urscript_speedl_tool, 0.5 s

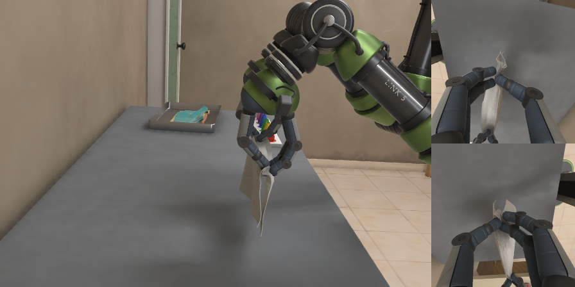R 104 227 863, -2 100 0, 100 2 -6, 0, tips 0 -11 143, 12 7 142, -12 -1 145. L 86 226 670, -4 100 0, -100 -4 -5, 0, tips 0 -5 140, 12 -20 145, -12 -19 145. Base. Camera 397, 1 28 96, 100 -5 0

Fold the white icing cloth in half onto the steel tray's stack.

speedl(in_tool([0.007, -0.172, -0.012, 0.07, 0.00, 0.02]), a=5) # right
rq_move(255) # right
set_thumb([0.000, 0.000, 0.000]) # right
set_index([0.000, 0.000, 0.000]) # right
set_middle([0.000, 0.000, 0.000]) # right
speedl(in_tool([-0.025, 0.162, -0.008, -0.05, 0.00, 0.01]), a=5) # left
rq_move(255) # left
set_thumb([0.000, 0.000, 0.000]) # left
set_index([0.000, 0.000, 0.000]) # left
set_middle([0.000, 0.000, 0.000]) # left
set_base([0.000, 0.000, 0.000])
